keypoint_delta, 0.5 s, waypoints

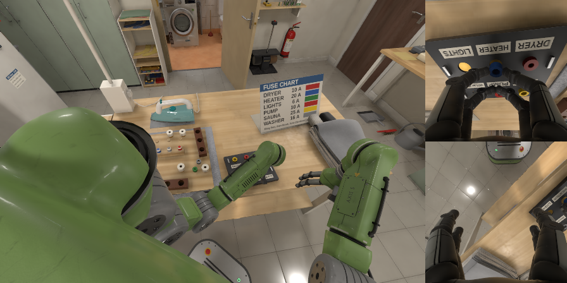R 398 610 223, 0 100 0, -80 0 60, 126, tips 18 -74 147, 18 74 147, -18 74 147, -18 -74 147. L 195 725 389, -2 95 30, -100 0 -9, 19, tips 18 17 146, 18 -18 146, -18 -6 142, -18 6 142. Base. Head 37 53. Camera 768, 0 80 60, 100 0 0

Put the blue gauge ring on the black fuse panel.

R500500500 L498505503518501497489500495t500489496i500516495m500505498r500495498 B500500500 E500500
